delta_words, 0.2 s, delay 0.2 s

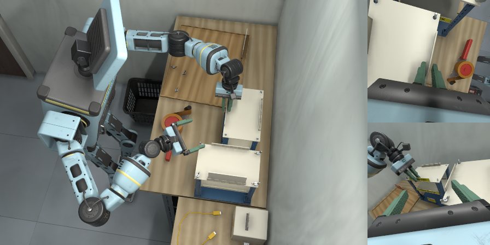R 18 1439 698, 86 26 43, 41 14 -90, 110. L 157 1507 855, -5 94 -34, -99 1 16, 16. Base. Camera 1778, -2 89 46, 100 2 0

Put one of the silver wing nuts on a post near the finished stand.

R right 0 L left 1 up 8
